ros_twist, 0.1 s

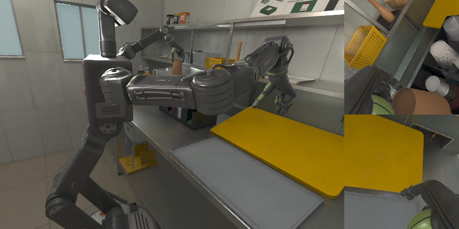R 568 -341 313, -18 16 -97, 96 -16 -21, 96, tips 15 -12 123, 24 104 125, 6 106 125, -10 40 66, -21 39 59. L 508 472 406, 3 13 -99, -98 22 0, 35, tips 15 -13 125, 16 -83 126, 6 -43 71, -10 -41 62, -21 -40 57. Base. Camera 11 -823 512, 32 88 -36, 94 -33 6

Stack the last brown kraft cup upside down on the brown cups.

right_twist: {linear: {x: -0.081, y: -0.115, z: -0.018}, angular: {x: -0.50, y: -0.29, z: 0.48}}
right_gripper: {position: 0.096}
right_thumb: {thumb_x: 0.000, thumb_y: 0.000, thumb_z: 0.000}
right_index: {index_x: 0.000, index_y: 0.000, index_z: 0.000}
right_middle: {middle_x: 0.000, middle_y: 0.000, middle_z: 0.000}
right_ring: {ring_x: 0.000, ring_y: 0.000, ring_z: 0.000}
right_little: {little_x: 0.000, little_y: 0.000, little_z: 0.000}
left_twist: {linear: {x: 0.113, y: 0.147, z: -0.087}, angular: {x: 0.00, y: 0.00, z: 0.00}}
left_gripper: {position: 0.033}
left_thumb: {thumb_x: 0.000, thumb_y: 0.000, thumb_z: 0.000}
left_index: {index_x: 0.000, index_y: 0.000, index_z: 0.000}
left_middle: {middle_x: 0.000, middle_y: 0.000, middle_z: 0.000}
left_ring: {ring_x: 0.000, ring_y: 0.000, ring_z: 0.000}
left_little: {little_x: 0.000, little_y: 0.000, little_z: 0.000}
cmd_vel: {linear: {x: 0.000, y: 0.000}, angular: {z: 0.00}}
